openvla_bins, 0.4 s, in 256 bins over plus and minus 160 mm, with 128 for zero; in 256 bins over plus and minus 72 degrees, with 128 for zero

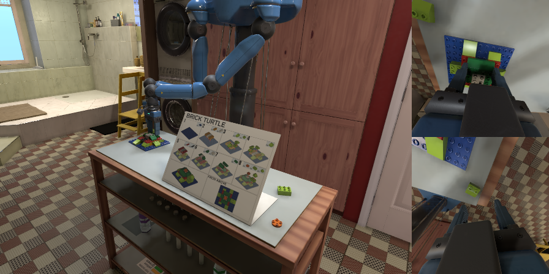R -332 -104 1575, 0 93 36, -99 -6 16, 63. L -291 -31 1407, -2 94 35, 70 26 -66, 56. Base. Camera 554, 0 -93 -36

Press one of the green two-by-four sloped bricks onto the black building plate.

128 128 128 128 128 128 170 127 119 125 128 128 128 180 128 128 128
